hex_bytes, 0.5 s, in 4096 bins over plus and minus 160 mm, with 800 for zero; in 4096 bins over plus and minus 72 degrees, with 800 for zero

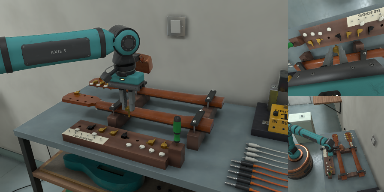R -71 405 789, 1 100 0, -90 1 44, 18. Base. Camera 555, -2 42 91, 100 4 0

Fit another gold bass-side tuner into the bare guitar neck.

5A6D4C764800800800FFF800800800
